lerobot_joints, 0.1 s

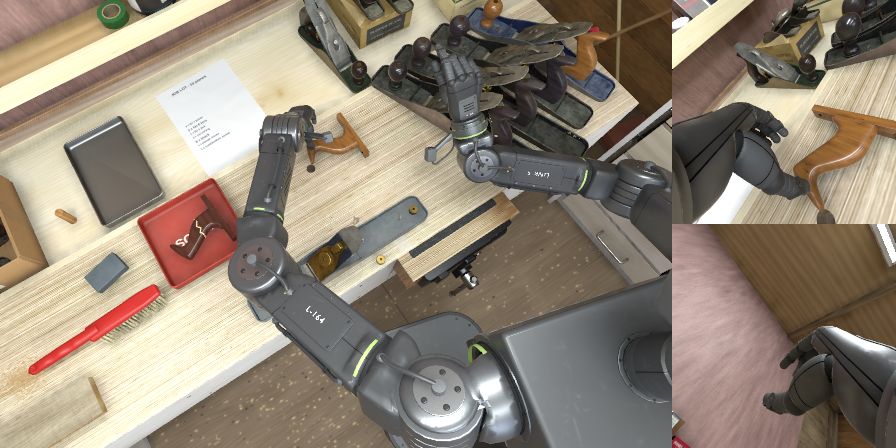R joints 43 24 -69 99 -86 -61 103, 591 -17 324, 99 9 7, -7 10 99, 21, tips 13 16 105, 13 63 105, 5 36 62, -8 33 56, -18 33 50. L joints 64 37 -77 62 77 -40 9, 664 211 67, -5 -17 -98, -96 27 0, 56, tips 12 -5 105, 18 -73 105, 4 -73 105, -10 -74 102, -23 -76 91. Torso joints 879. Base. Camera 149 303 968, 30 -8 -95, -30 -95 -1
{"right_j1.pos": 43.4, "right_j2.pos": 23.9, "right_j3.pos": -68.5, "right_j4.pos": 99.0, "right_j5.pos": -86.0, "right_j6.pos": -61.2, "right_j7.pos": 102.8, "right_grip.pos": 27, "right_thumb_x.pos": 12.8, "right_thumb_y.pos": 15.5, "right_thumb_z.pos": 104.7, "right_index_x.pos": 12.9, "right_index_y.pos": 62.9, "right_index_z.pos": 105.4, "right_middle_x.pos": 5.4, "right_middle_y.pos": 36.3, "right_middle_z.pos": 62.2, "right_ring_x.pos": -8.2, "right_ring_y.pos": 33.4, "right_ring_z.pos": 55.5, "right_little_x.pos": -18.1, "right_little_y.pos": 33.1, "right_little_z.pos": 50.0, "left_j1.pos": 63.9, "left_j2.pos": 36.6, "left_j3.pos": -76.6, "left_j4.pos": 61.6, "left_j5.pos": 77.2, "left_j6.pos": -39.7, "left_j7.pos": 9.5, "left_grip.pos": 69, "left_thumb_x.pos": 12.5, "left_thumb_y.pos": -4.9, "left_thumb_z.pos": 105.0, "left_index_x.pos": 17.9, "left_index_y.pos": -73.2, "left_index_z.pos": 105.4, "left_middle_x.pos": 3.5, "left_middle_y.pos": -73.4, "left_middle_z.pos": 105.2, "left_ring_x.pos": -10.0, "left_ring_y.pos": -74.2, "left_ring_z.pos": 102.2, "left_little_x.pos": -23.4, "left_little_y.pos": -75.9, "left_little_z.pos": 91.4, "t1.pos": 879.3, "forward.pos": 0.0, "left.pos": 0.0, "turn_left.pos": 0.0}

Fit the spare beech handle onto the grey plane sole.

{"right_j1.pos": 43.4, "right_j2.pos": 23.9, "right_j3.pos": -68.5, "right_j4.pos": 99.0, "right_j5.pos": -86.0, "right_j6.pos": -61.2, "right_j7.pos": 102.8, "right_grip.pos": 27, "right_thumb_x.pos": 12.9, "right_thumb_y.pos": 15.7, "right_thumb_z.pos": 104.7, "right_index_x.pos": 12.8, "right_index_y.pos": 62.8, "right_index_z.pos": 105.4, "right_middle_x.pos": 5.5, "right_middle_y.pos": 36.3, "right_middle_z.pos": 62.3, "right_ring_x.pos": -8.2, "right_ring_y.pos": 33.5, "right_ring_z.pos": 55.0, "right_little_x.pos": -18.0, "right_little_y.pos": 33.2, "right_little_z.pos": 50.0, "left_j1.pos": 60.7, "left_j2.pos": 34.3, "left_j3.pos": -77.0, "left_j4.pos": 58.6, "left_j5.pos": 75.7, "left_j6.pos": -36.0, "left_j7.pos": 8.8, "left_grip.pos": 70, "left_thumb_x.pos": 12.5, "left_thumb_y.pos": -4.6, "left_thumb_z.pos": 105.0, "left_index_x.pos": 17.9, "left_index_y.pos": -73.3, "left_index_z.pos": 105.4, "left_middle_x.pos": 3.5, "left_middle_y.pos": -72.7, "left_middle_z.pos": 105.2, "left_ring_x.pos": -10.0, "left_ring_y.pos": -74.1, "left_ring_z.pos": 102.2, "left_little_x.pos": -23.5, "left_little_y.pos": -75.7, "left_little_z.pos": 91.3, "t1.pos": 879.3, "forward.pos": -0.1, "left.pos": -0.1, "turn_left.pos": 0.0}
